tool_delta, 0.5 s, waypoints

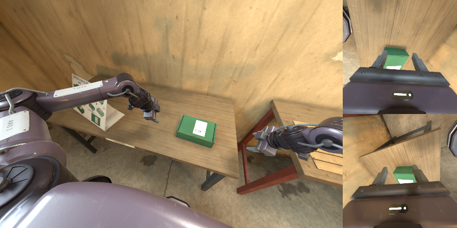R 393 499 267, 1 90 44, -54 38 -75, 70. L -79 498 438, 28 90 34, 6 -37 93, 70. Base. Head 20 48. Camera 709, 0 75 67, 100 0 0

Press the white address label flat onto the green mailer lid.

R501500498500500500499 L500498497500500500500 B500500500
